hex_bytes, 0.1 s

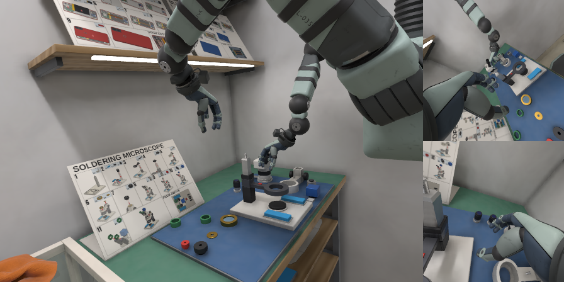R 185 282 902, -39 91 -16, -37 1 93, 49, tips 13 8 105, 20 70 106, 5 69 105, -9 34 55. L -12 76 647, 0 100 0, -59 0 -81, 42, tips 13 -12 104, 20 -67 105, 5 -67 105, -8 -34 55. Base. Camera 420, -2 18 98, 99 11 0

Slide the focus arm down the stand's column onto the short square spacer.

76F8327D37997B18C57F880184A7F37F07D57F38007D97F48008007E580080080080080080078D800800800800800800800800800800800800800800800
